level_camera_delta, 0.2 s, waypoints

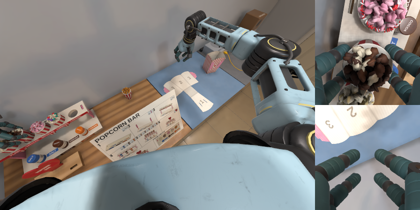R 151 442 579, -5 97 25, -99 -2 -11, 17, tips 19 -17 131, 19 17 131, -19 17 131, -19 -17 131. L -648 497 107, 11 99 13, 79 -1 -62, 41, tips 19 29 130, 19 -29 131, -19 -30 131, -19 30 131. Base. Head -13 62. Camera 682, 0 88 47, 100 0 0

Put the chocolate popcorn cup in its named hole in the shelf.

R500500500500500500501t500500500i500500500m500500500r500500500 L500520500500500500485t500493499i500513497m500513497r500487497 B500500500
